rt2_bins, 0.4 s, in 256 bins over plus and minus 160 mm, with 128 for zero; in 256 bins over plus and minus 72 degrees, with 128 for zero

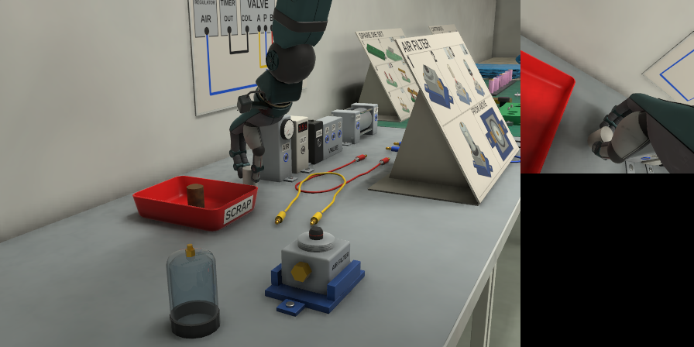R 660 -107 36, 1 0 -100, 98 -20 1, 22, tips 15 25 124, 21 63 125, 5 62 126. Camera -24 538 297, 69 -68 -27, -71 -70 -3

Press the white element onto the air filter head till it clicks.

0 128 128 131 128 128 128 246 130 146 122 127 118 124 128 124 126
